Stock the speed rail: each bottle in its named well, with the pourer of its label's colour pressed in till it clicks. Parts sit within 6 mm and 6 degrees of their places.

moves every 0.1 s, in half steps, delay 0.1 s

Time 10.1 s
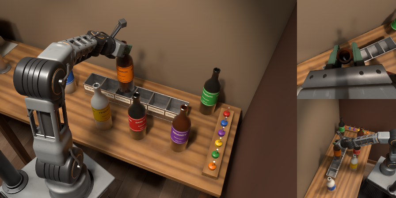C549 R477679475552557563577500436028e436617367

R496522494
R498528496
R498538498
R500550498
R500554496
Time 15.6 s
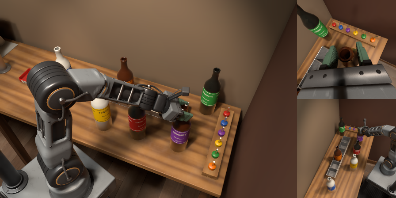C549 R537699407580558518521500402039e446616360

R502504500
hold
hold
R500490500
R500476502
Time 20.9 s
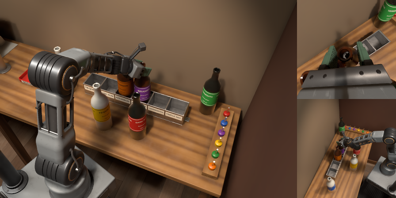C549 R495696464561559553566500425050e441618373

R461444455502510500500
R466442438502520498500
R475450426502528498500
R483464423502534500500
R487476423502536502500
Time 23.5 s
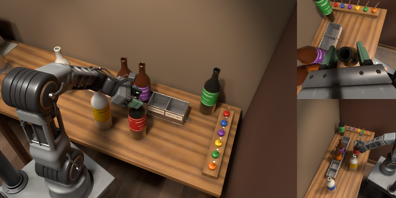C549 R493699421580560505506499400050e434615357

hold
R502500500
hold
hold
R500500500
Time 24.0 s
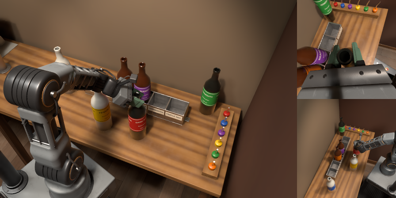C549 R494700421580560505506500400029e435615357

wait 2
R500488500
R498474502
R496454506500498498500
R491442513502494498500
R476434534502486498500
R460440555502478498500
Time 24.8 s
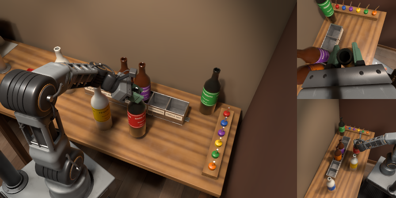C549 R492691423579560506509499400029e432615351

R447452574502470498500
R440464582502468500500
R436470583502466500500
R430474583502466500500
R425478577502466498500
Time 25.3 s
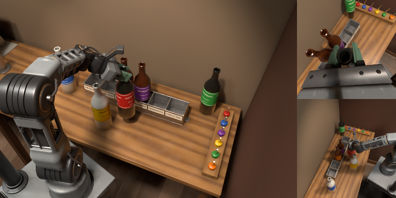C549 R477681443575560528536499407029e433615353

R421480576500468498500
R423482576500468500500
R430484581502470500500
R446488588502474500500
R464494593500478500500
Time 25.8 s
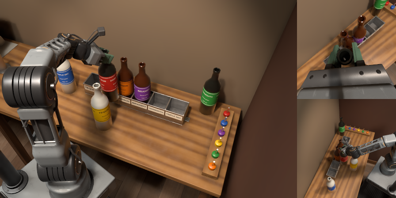C549 R458677463564560548560499420029e431616363

R490498583500486500500
R509500566502492500500
R515500541
R514500523
R507498510
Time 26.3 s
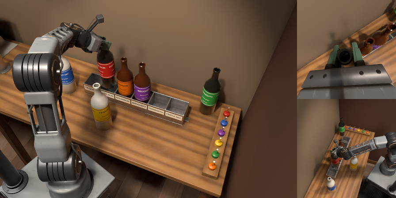C549 R457678482559560554567500426029e431619376

hold
hold
hold
hold
R500502498498500500500
R500512496
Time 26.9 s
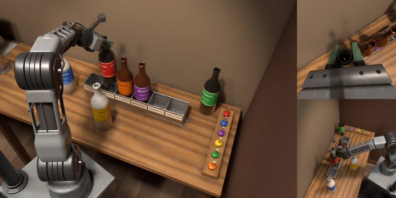C549 R457678482559561553567499426029e431619376

R500518496
R500520496
R500526496
R500536498
R498548498
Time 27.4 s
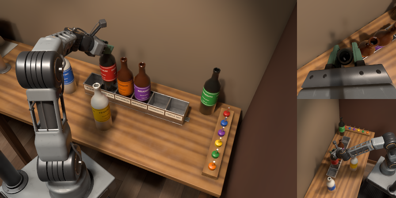C549 R457686482559560553567499426029e431620379

R498554496
R498548496
R500538496
R500524496
R500512496
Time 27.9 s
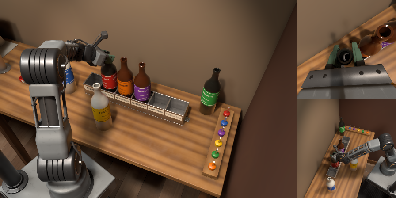C549 R457699482559560553567499426029e431622385

R498504498
R498502498
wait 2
R500504500500500500516
hold
R500502500
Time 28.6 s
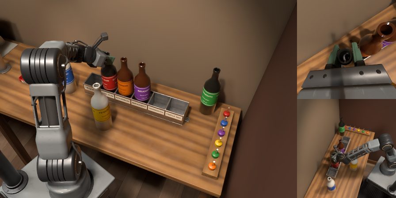C549 R457699482559560554567499426029e431623385

R500500500
R500498498
R498494496500500500509
R491486491
R483474483
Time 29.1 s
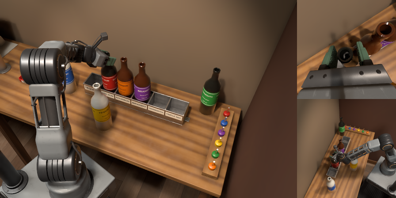C549 R456698481559560553568499426050e431622383

R470454466500502500500
R460442447500506500500
R463442426502514500500
R472450412502520500500
R481464401502524500500
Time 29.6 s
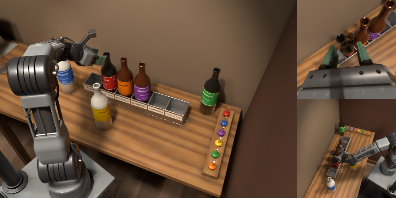C549 R448684465564559549561500421050e430616367

R484476393502528500500
R488492391500530500500
R489502395498530500500
R492514408498524500500
R495520426498520500500
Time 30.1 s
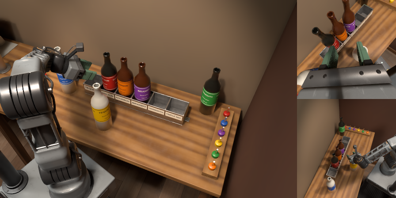C549 R445682438574559533540501409050e433615350

R498518450496514500500
R498514470496508500500
R499508486
hold
hold
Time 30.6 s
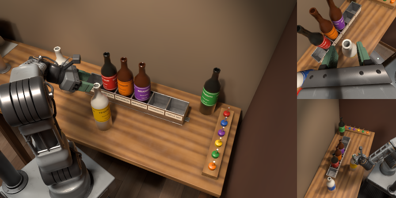C549 R445685430576559527534500406050e434615348

hold
R508512503
R517524507
R527538510
R531548512
R531548510
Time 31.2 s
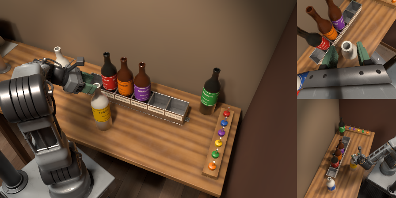C549 R450693432576559527534499406050e432615353

R525538508500500502488
R517526507
R510516503500500500468
R506508502
R504504500
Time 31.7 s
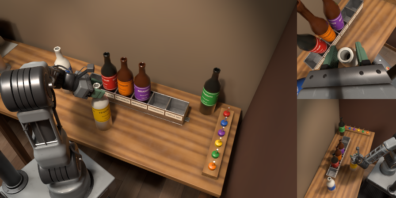C549 R454699434576560527534499406035e431615358

hold
hold
R500488500
R500472502
R497446510502498500500
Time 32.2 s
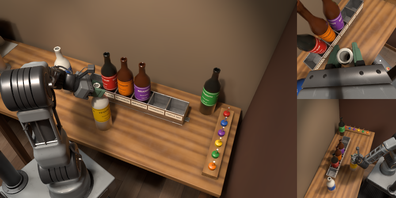C549 R454699434575560527534499406029e431615356

R487428521502492500500
R475426550502480500500
R465438577502470500500
R459450595504464500500
R455460601502460498500
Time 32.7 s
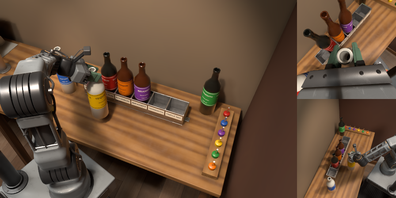C549 R449683446570560538549499413029e431615355

R451466604502460498500
R451474606500460500500
R456480609500462500500
R465486607502464500500
R483494595502470500500
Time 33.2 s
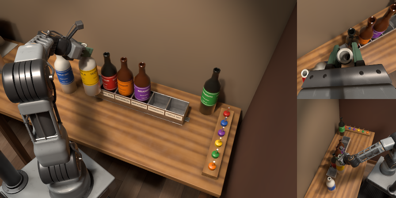C549 R436677475553560560576499435029e428617370

R500500578500478500500
R510502551498486500500
R510500529
R507496510500498500500
R502496500
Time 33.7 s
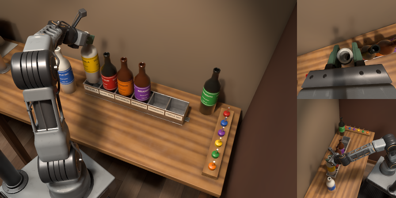C549 R436678491543560567585499447029e428620379

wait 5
R500494496
hold
hold
hold
R498502496
R498510496500500502500
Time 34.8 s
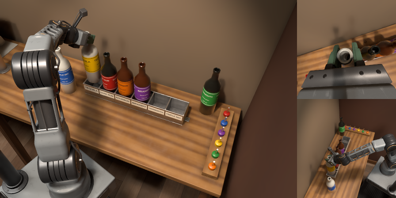C549 R437678491543560567585499447029e428620379

R500518496
R500520496
R500528496
R498536496
R500548496
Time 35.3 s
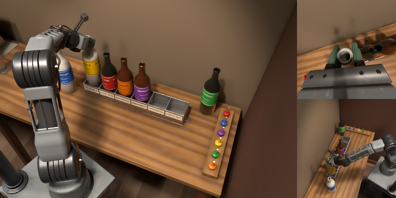C549 R436685491543560568585500447029e428621381

R500552496
R500550496
R500536496
R500524496
R500512496
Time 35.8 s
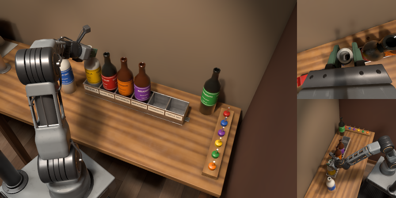C549 R436698491542560568585500447029e427623386

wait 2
R500500498
hold
R500504500500500500516
R502502500
hold
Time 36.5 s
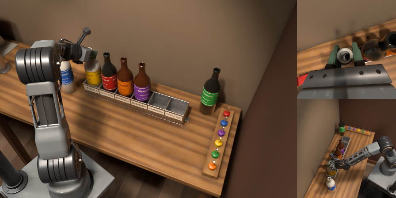C549 R436699490543560568585500447029e427624387

R502500500
R500498498
hold
R498494496500500500505
R493484488
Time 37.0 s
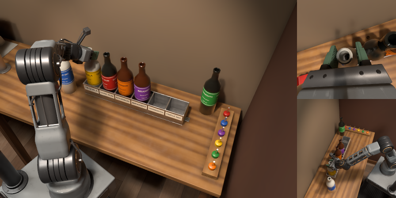C549 R436698490543560568585500447050e427623386

R484472479
R470454468502498500500
R453444463504496498500
R430442471506490498500
R409450486506484498500
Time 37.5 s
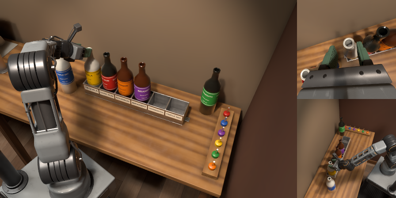C549 R426686482541558571587500450050e426619375

R396468501506480498500
R394484507506476498500
R406504509504478498500
R424514507502482500500
R448516506500488500500
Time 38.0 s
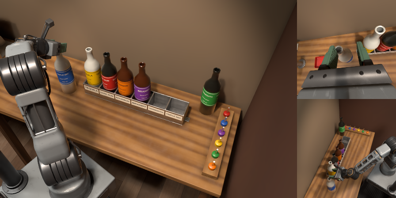C549 R401683483528554580594500467050e421620375

R470512502500492500500
R488506501500496500500
hold
hold
hold
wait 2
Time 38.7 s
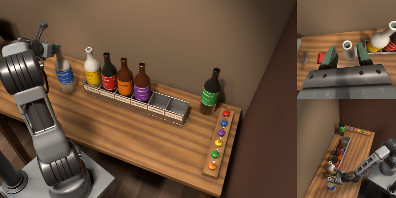C549 R397685483525554580596500470050e419620377

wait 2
R503512508
R505526518
R510540527
R510546531
R510546529498500498500
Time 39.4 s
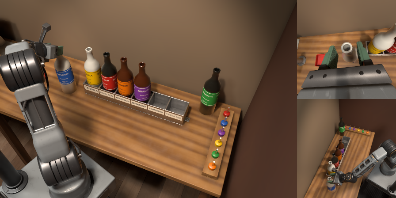C549 R398693489525554580595500470050e417623383

R508540526498500498488
R505526518500500500500
R505516510502500500468
R502508506
hold
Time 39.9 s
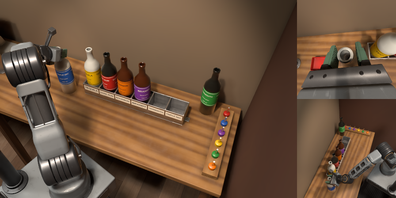C549 R399699493525554580595499470035e416627389

hold
R502500500
hold
R500500500
R500498500
R500486500
R500472500
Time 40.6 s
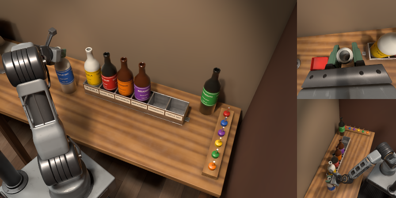C549 R400700493525554580595499470029e416626389

R504444494
R511424483
R530414464502502502500
R546420445502504502500
R563436433502508500500
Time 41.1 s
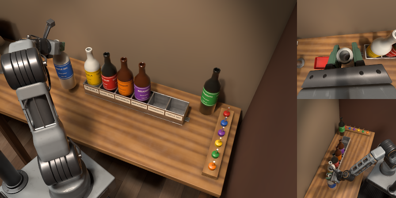C549 R404684488526555579595499469029e422620376

R573454431502512500500
R585468432502514500500
R592476435502516500500
R598484441502520500500
R601488449500522500500
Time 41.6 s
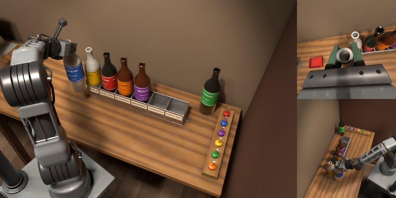C549 R426675471535555576591499459029e431615357

R605492452500524500500
R607492452502524500500
R607494452502526500500
R605494452500528500500
R605494452500528500500
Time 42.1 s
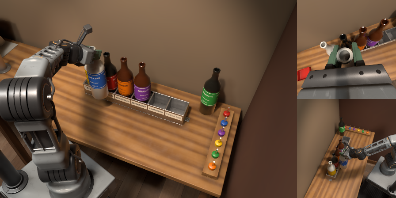C549 R454674459551554567580500440029e432615347

R605492452500526500500
R605494450500528500500
R605496450500528500500
R605496454500526500500
R607494460500526500500
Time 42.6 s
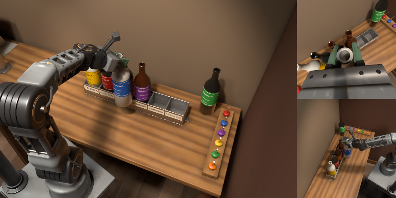C549 R482674447565554553563500422029e431615345

R610494474500522500500
R610496490500518500500
R610500502500514500500
R609502512500510500500
R607506516500506502500
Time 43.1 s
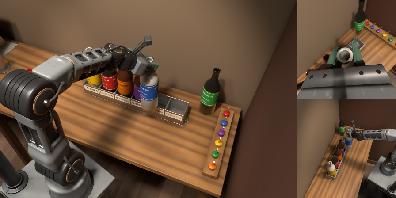C549 R511674444573554541549500413029e437615358

R604510519498504502500
R591510516
R573510513500502500500
R547506507
R528504504
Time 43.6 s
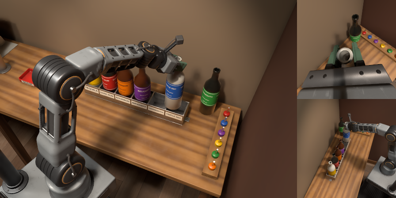C549 R535677449574554539546500411029e448619369

R512500501
R502496500500502500500
hold
hold
hold
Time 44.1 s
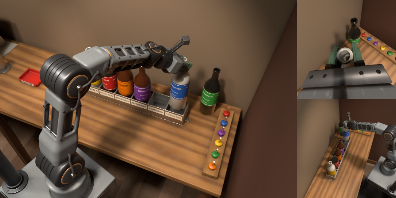C549 R537678449574555538546499411029e449619371

hold
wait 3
R496504498
R496512498
R496520498
R498522496
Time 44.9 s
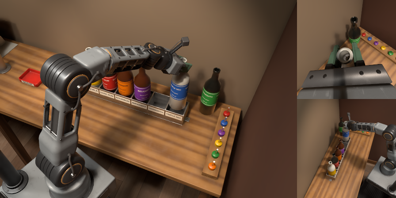C549 R537680449575554538546500411029e450620371

R498530496
R498540498
R496550498
R496554498
R496550496
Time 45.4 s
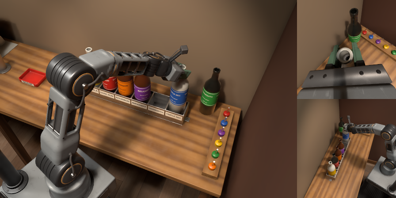C549 R537691450575554539546500411029e453622375

R498540496
R498526496
R498514496
R498504496
hold
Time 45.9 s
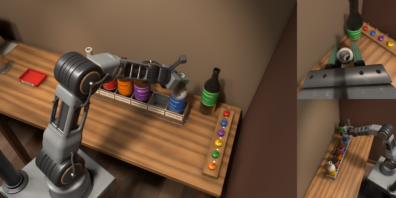C549 R537699449575554539546500411029e455623377

hold
R500504498500500500516
hold
R500502500
hold
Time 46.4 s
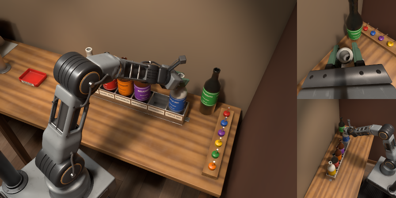C549 R537699449575554539546500411036e455623377

R498498500
R496494498500500500505
R487484493
R479470487
R471448484502494500500
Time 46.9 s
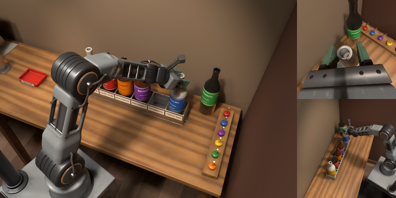C549 R535696448575554539546500411050e453621375

R473432486504488500500
R497438492504482498500
R528452504504478496500
R567470515502474498500
R594482519500470498500
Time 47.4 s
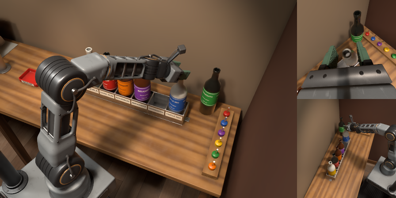C549 R541681448566551554563501422050e450619368

R608494522498468498500
R610502520496470500500
R595512515496476502500
R577520511496482502500
R553520506498488502500
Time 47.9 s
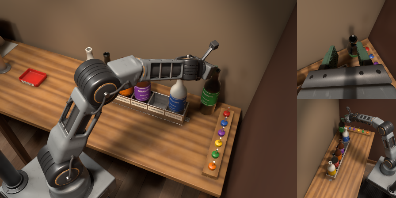C549 R564683453553554566578500437050e471629376

R530514504498492502500
R514506501
hold
R500500500
hold
hold
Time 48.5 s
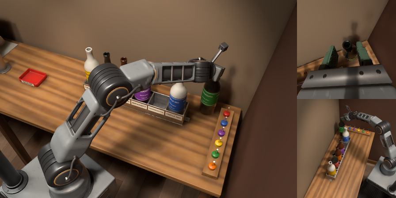C549 R568685453550555567580500440050e475633377

hold
R500500502
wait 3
R505510508
R511524513
R518540523
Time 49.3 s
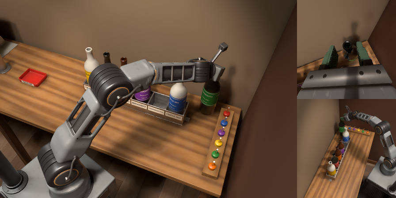C549 R569688455550555567580500440050e476634378

R520548527
R520546525
R518538521500502498488
R511526513
R505516510500500500468
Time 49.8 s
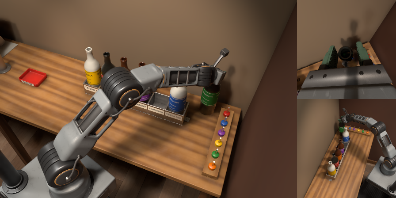C549 R573699461551555566580500440050e482642383

R504508504
R502502502
hold
R500500500
hold
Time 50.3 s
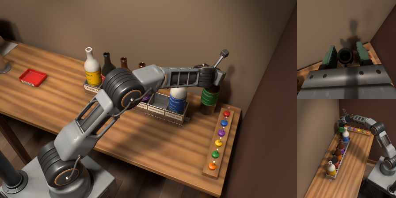C549 R574700462550555567580500440042e483643384

hold
hold
hold
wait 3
R498488500
R498474500
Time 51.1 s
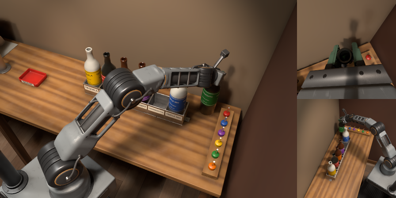C549 R574700461550555567580500440029e483643384

R496446494
R491424487502502498500
R478418467502506498500
R462430449502508498500
R449442431502510498500
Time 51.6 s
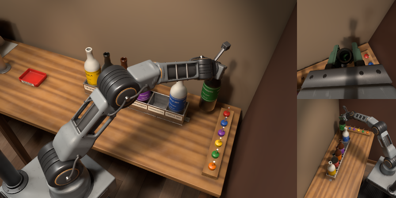C549 R570686457552556565578500438029e475633378

R440456424502510500500
R434466422502508500500
R430470423502508498500
R423476427500506498500
R415480438
